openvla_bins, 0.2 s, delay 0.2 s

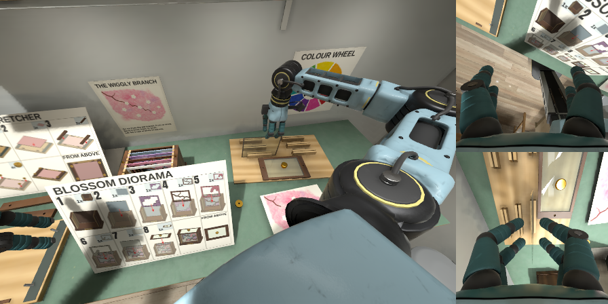R 167 -78 635, 0 63 78, 7 78 -63, 23, tips 19 -20 131, 19 19 131, -19 20 131, -19 -19 131. L -344 156 230, 0 63 77, 80 -46 38, 112, tips 19 66 131, 19 -66 131, -19 -66 131, -19 66 131. Base. Head -36 51. Camera 1402, 0 -63 -77

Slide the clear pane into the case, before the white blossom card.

129 131 131 128 128 128 52 128 128 128 128 128 128 128 128 128 128 128 128 128 128 128 128 128 128 255 128 128 128 128 128 128 128 128 128 128 128 128 128 128 128 128 128
